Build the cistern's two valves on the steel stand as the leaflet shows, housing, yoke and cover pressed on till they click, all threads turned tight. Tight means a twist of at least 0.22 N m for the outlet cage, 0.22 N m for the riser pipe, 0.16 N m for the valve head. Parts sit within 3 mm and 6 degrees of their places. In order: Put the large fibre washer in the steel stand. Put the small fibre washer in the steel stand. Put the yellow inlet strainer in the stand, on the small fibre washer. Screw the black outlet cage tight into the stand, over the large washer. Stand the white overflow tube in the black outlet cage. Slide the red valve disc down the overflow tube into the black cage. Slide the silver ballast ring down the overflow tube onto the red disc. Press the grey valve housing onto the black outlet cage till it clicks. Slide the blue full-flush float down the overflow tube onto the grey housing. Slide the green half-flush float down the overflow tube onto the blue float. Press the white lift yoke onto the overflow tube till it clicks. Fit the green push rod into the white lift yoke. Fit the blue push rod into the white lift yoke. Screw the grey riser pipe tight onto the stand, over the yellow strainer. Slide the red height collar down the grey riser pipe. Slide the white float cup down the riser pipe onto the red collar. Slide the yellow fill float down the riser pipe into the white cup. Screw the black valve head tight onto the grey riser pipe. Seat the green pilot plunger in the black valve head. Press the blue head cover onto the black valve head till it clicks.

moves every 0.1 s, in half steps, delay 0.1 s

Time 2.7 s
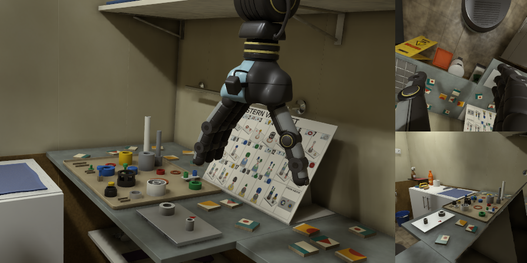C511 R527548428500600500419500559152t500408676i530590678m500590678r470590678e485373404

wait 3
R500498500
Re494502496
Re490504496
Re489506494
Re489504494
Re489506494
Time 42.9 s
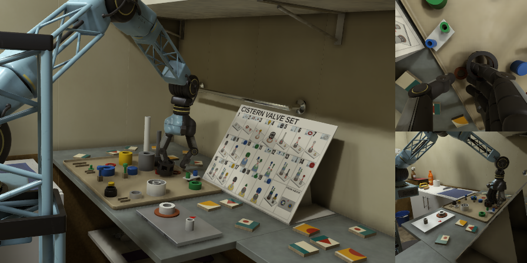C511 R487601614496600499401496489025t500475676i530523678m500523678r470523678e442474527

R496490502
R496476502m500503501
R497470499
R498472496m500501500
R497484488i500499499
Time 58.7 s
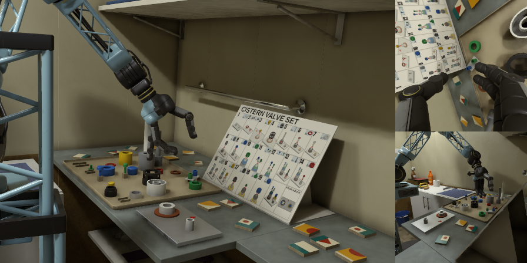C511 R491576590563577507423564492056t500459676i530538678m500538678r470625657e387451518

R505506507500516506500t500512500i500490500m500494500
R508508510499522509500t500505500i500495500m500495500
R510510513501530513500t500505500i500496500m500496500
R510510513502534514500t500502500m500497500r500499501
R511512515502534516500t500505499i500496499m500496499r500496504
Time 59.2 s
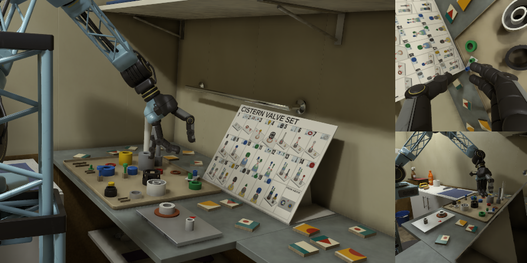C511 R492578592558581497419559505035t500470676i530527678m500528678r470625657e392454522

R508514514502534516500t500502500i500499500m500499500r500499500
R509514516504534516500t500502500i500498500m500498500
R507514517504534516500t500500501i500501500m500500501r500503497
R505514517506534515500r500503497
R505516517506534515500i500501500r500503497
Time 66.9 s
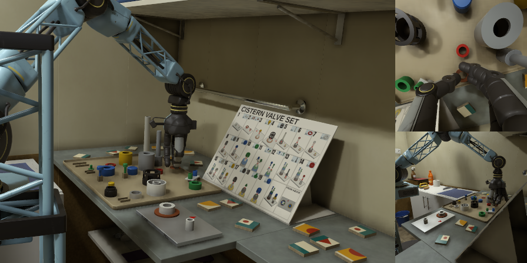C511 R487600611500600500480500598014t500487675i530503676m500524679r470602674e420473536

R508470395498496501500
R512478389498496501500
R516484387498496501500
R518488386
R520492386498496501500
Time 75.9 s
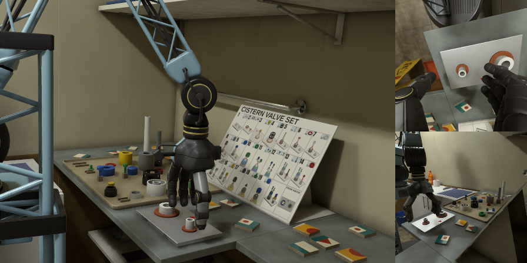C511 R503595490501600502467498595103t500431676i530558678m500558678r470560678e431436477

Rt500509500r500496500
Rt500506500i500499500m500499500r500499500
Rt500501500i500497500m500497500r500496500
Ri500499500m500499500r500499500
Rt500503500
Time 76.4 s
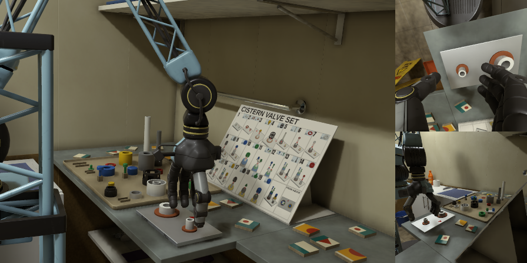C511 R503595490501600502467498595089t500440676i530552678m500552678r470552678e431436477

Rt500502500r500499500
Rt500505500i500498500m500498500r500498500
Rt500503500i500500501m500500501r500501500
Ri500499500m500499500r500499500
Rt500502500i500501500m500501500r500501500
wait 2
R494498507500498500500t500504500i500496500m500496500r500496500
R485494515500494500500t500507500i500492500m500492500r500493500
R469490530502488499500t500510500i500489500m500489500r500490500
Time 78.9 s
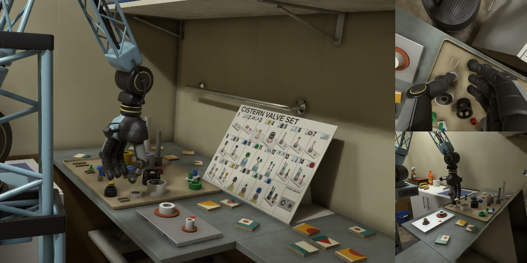C511 R453593544494600504416492553032t500471676i530527678m500526678r470526678e412434485

R453508554503482503500e490512528
R463508541502486504500
R477506527501490502500
R486504519
R492502508503498501500
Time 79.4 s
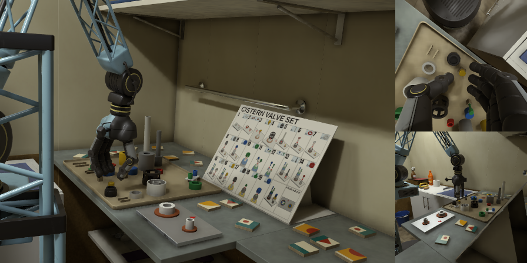C511 R441595557491600504408490539032t500471676i530527678m500527678r470526678e410436492

hold
hold
hold
hold
R500504500
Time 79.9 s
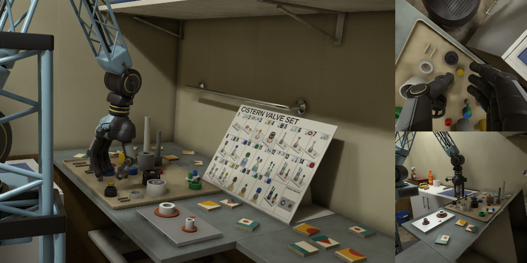C511 R441595557490599505408489538032t500471676i530527678m500527678r470526678e410437492

R503512501
R503522501
R503528501
R500528500
R500524500
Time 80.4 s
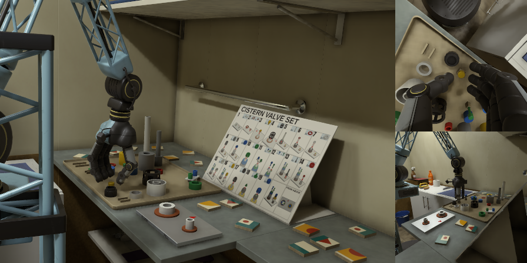C511 R441600557490599504408489538032t500471676i530527678m500527678r470526678e412438495

R500516500
R500510500
hold
hold
hold
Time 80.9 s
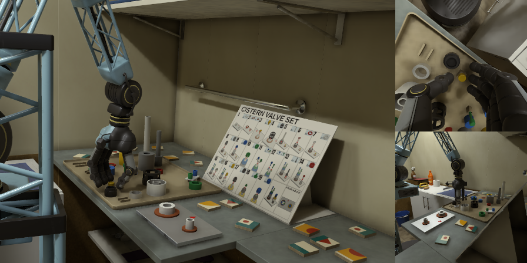C511 R441603557490599505408489538032t500471676i530527678m500527678r470526678e414440498

Rt500504500i500496500m500496500r500497501
Rt500508500i500492500m500492500r500493501
Rt500511500i500489500m500489500r500490500
Rt500506500i500494500m500494500r500494500
Rt500506499i500494499m500494499r500494499
Rt500503498i500499499m500498498r500499499
Rt500506497i500498499m500496498r500498499
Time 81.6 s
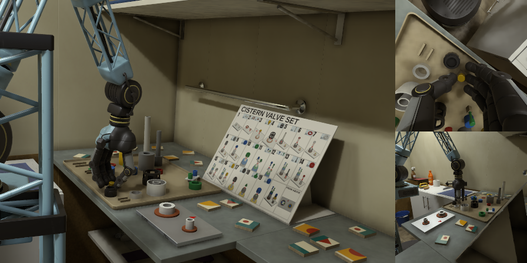C511 R441603557490599505408489538016t500479676i530517679m500519679r470518678e414440498

Rt500509496i500497498m500494497r500497498
Rt500507497
Rt500507498i500497499m500492498r500497499
Rm500491497
Rm500490497
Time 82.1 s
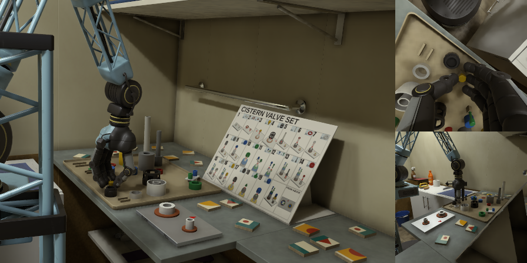C511 R441603557490599505408489538014t500483675i530513676m500520679r470514676e414440498

hold
R500498500m500489497r500499500
R500490500
R500480500
R501464497
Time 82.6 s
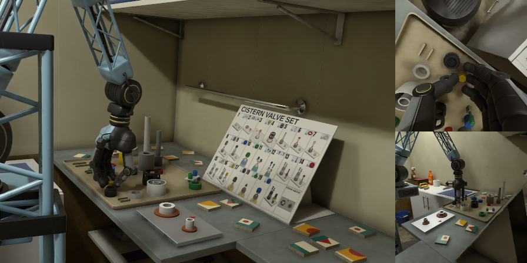C511 R441603557490599505408489538014t500483675i530512676m500520679r470512676e413440497

R506452493
R519454479
R535466464498500501500
R552480444
R567488431498498501500
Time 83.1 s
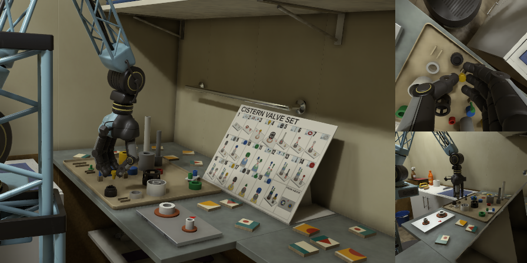C511 R445593553490599505408489538014t500483675i530512676m500520679r470512676e411435488

R574494422
R575494421
R575496419
R575496419499498498500
R575500419i500499500m500488496
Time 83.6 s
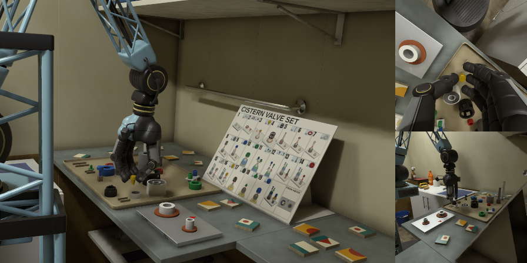C511 R463591535490599504408489537014t500483675i530512676m500520679r470512676e417433480

R575500421
R575502419
R575502421
R574504422
R574506422500498500500e535508496
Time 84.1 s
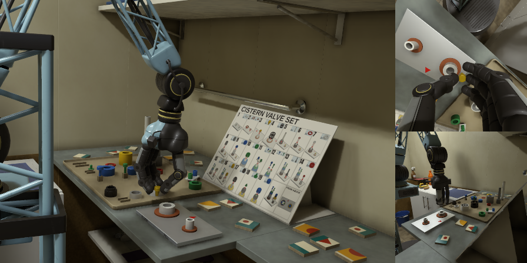C511 R482591515490599504408489537014t500483675i530512676m500520679r470512676e425433475

R568506428e536510498
R558506437
R548506450
R538506460
R524504475
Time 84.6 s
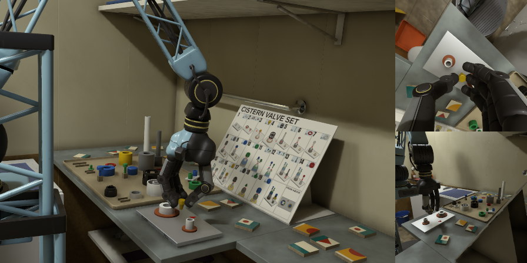C511 R498592499490599505407489536014t500483675i530511676m500520679r470512676e434436473

R514502486
R506500493
R503500497
R501500497
hold
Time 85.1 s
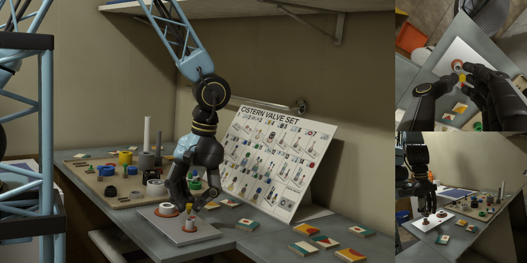C511 R503593494490599504407489536014t500483675i530511676m500520679r470512676e436437473

hold
R500500500
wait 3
R500500496500500496500
R500500489500500494500t500505499m500487495
R499502483500500489500
R500504480502500488500
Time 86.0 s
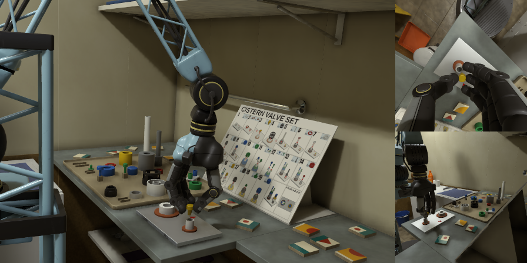C511 R503593492493600504407492536014t500482675i530511676m500520679r470512676e436436472

R501506487
R501508493500500496500
R500510500
R498508501
R500506500
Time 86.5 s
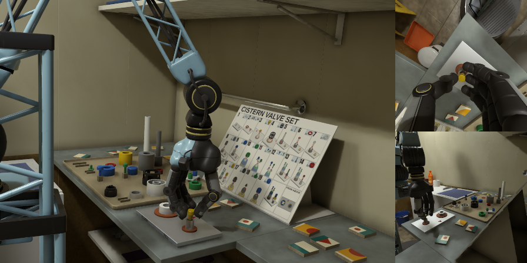C511 R503595490498600505407497536014t500482676i530511676m500519678r470512676e435435470

hold
R500504500
hold
R500500500
hold
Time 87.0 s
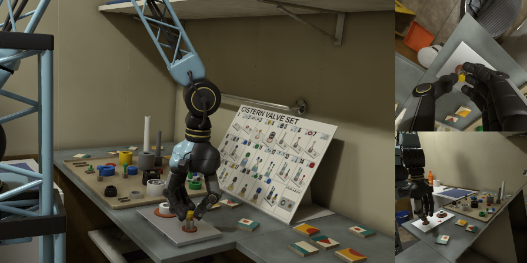C511 R503596490499600505407497536014t500482676i530511676m500519678r470512676e435436471

hold
R500506500
R500514500
R500516500
R499514498
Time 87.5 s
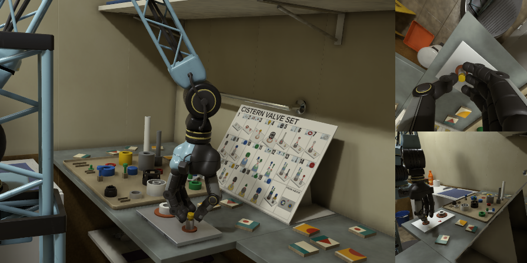C511 R503598490499600505407497536014t500482676i530511676m500519678r470512676e436436471

hold
hold
hold
R500502500t500505498m500491497r500499500
Rt500502499m500497499r500499500
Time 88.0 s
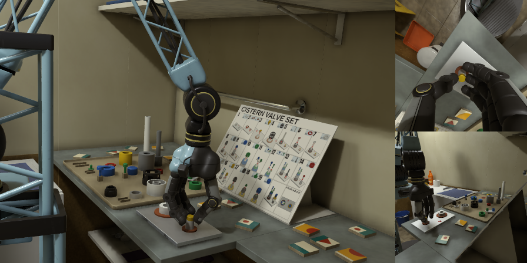C511 R503599490499600505407497536014t500482676i530511676m500519678r470512676e437437472

Rt500499500m500501500r500501500
Ri500501500
Rt500498500i500502500r500502500
Rm500500499r500502500
Rt500496500i500504500m500503500r500504500
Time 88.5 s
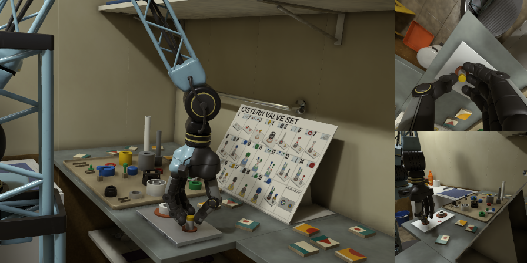C511 R503599490498600505407497536017t500480676i530513676m500521679r470513676e438437472

Rt500493500i500509501m500507500r500508501
Rt500493500i500510501m500507500r500510501
Ri500509501m500503499r500509501
Rt500497500m500499500
Ri500503501m500498500r500503501
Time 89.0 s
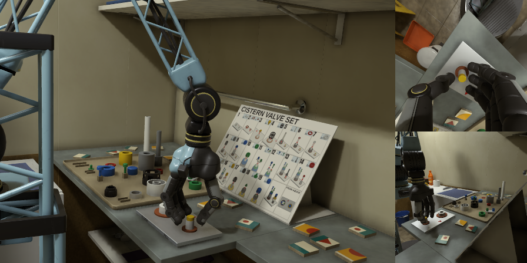C511 R503599490499600505407497536031t500473676i530523677m500527678r470523677e438437472

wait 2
R500490500
R498478501t500498500i500502500m500501500r500501500
R498460505t500495500i500505500m500505500r500505500
R495452513t500492500i500508500m500508500r500508500
R489458535t500489500i500510500m500511500r500511500
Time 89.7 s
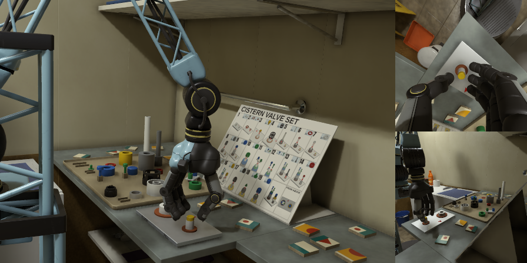C511 R503595490499600505407497536033t500471676i530527678m500527678r470527678e434435470

R479472559t500488500i500511500m500512500r500512500
R470486584499498503500t500488500i500512500m500512500r500512500
R464492600t500490500i500510500m500509500r500509500
R460496608498498501500
R460498608
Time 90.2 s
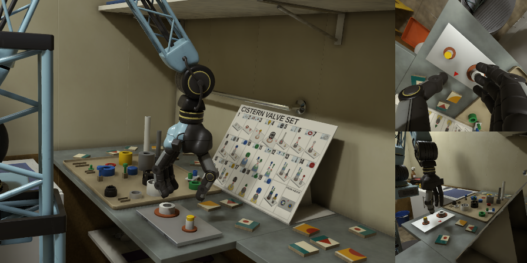C511 R497588506498600504406496535064t500456676i530543678m500543678r470543678e427433473

R460500608
R460500608501498502500
R460502608499498503500
R460502608
R460504608
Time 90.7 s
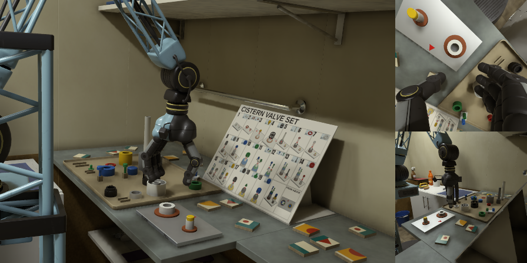C511 R487588533497600503406496534069t500453676i530545678m500545678r470545678e424436484

R462504607e486520554
R462504607500498500500
R462506607
R465506599
R469508587501500502500
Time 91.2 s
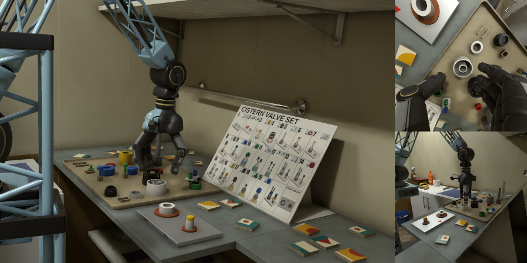C511 R476589561497600501406497533069t500453676i530545678m500545678r470545678e421442498

R474508572
R480508556
R488506538
R492504523500498500500
R496502510
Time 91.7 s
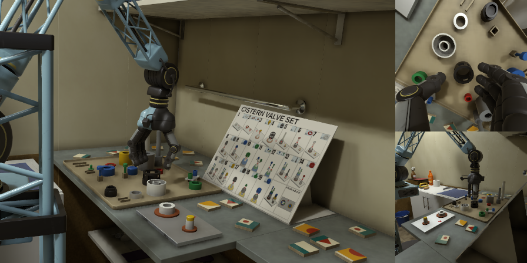C511 R470591578496600501406496533069t500453676i530545678m500545678r470545678e420447507

hold
hold
hold
hold
R500504500
